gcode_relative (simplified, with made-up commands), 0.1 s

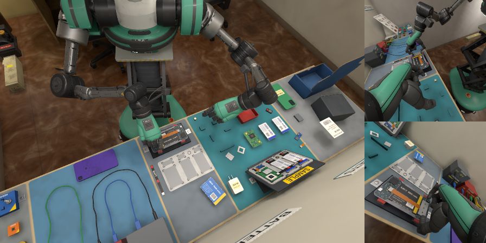R 496 44 47, 0 0 -100, 93 36 0, 31, tips 15 15 107, 16 79 108, 6 44 74, -10 40 66, -22 39 60. L 410 286 107, -36 -15 -92, -37 93 -1, 49, tips 15 -3 124, 15 -90 125, 6 -44 74, -10 -40 66, -21 -39 60. Base. Camera 800 84 754, -47 9 -88, 9 99 6

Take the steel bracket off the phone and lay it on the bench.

T1 G91 G1 X-0.5 Y0.7 Z-5.7
T2 G91 G1 X0.0 Y0.0 Z0.0 A0.0 B0.0 C0.0 S48.3
